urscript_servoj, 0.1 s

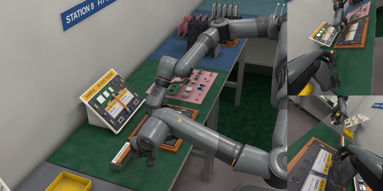R joints 76 28 -78 92 74 -46 8, 547 156 48, 1 0 -100, 30 95 0, 17, tips 17 23 107, 26 70 109, 6 43 72, -13 40 64. L joints -2 67 11 106 91 -74 -36, 501 429 75, 0 -1 -100, -70 71 -1, 9, tips 17 -28 107, 26 -64 109, 6 -44 74, -13 -40 66. Torso joints 587. Base. Camera 185 1219 869, 31 -79 -53, -94 -34 -5
servoj([1.3288, 0.4883, -1.3688, 1.5986, 1.2928, -0.7943, 0.1469]) # right
rq_move(209) # right
set_thumb([0.017, 0.023, 0.107]) # right
set_index([0.026, 0.070, 0.109]) # right
set_middle([0.006, 0.043, 0.072]) # right
set_ring([-0.013, 0.040, 0.064]) # right
servoj([-0.0372, 1.1671, 0.1968, 1.8516, 1.5944, -1.2892, -0.6226]) # left
rq_move(230) # left
set_thumb([0.017, -0.028, 0.107]) # left
set_index([0.026, -0.064, 0.109]) # left
set_middle([0.006, -0.044, 0.074]) # left
set_ring([-0.013, -0.040, 0.066]) # left
set_torso([0.587])
set_base([0.000, 0.000, 0.0000])

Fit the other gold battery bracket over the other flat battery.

servoj([1.2912, 0.6832, -1.3527, 1.7995, 1.3033, -0.8016, 0.1477]) # right
rq_move(208) # right
set_middle([0.006, 0.044, 0.074]) # right
set_ring([-0.013, 0.040, 0.065]) # right
servoj([-0.0370, 1.1680, 0.1976, 1.8524, 1.5945, -1.2896, -0.6216]) # left
rq_move(229) # left
set_middle([0.006, -0.044, 0.075]) # left
set_base([0.000, 0.000, -0.0002])
